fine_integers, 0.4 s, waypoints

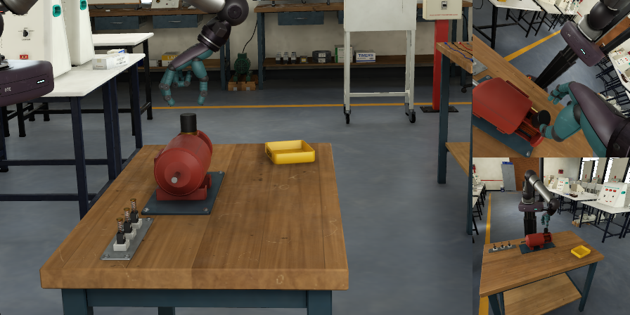R 502 180 206, 0 -2 -100, -92 -40 1, 53, tips 15 13 124, 24 81 125, 6 81 125, -10 40 66, -21 39 59. Base. Camera 1357 -1442 531, -40 88 -25, 91 40 -3
50226,18004,20649,26151,-17079,127,5291,1513,1307,12389,2373,8080,12490,596,8117,12499,-994,4020,6648,-2085,3933,5926,0,0,0

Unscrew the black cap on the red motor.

50137,18693,16093,25534,-18329,72,5290,1525,1276,12392,2377,8089,12488,595,8095,12584,-1000,4026,6667,-2133,3959,5906,5,-20,0
